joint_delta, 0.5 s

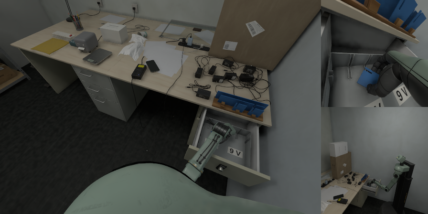R joints 60 14 87 -10 -64 26, 380 -538 25, 12 -1 -99, 12 -99 2, 46, tips 20 25 148, 31 89 150, 8 90 149, -13 49 74. Torso joints 462. Base. Head -18 52. Camera 101 -23 858, 59 -19 -79, -31 -95 0

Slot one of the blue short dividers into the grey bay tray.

R491497536480462497500t500499500i500498500m500499500r500501500 B500500500
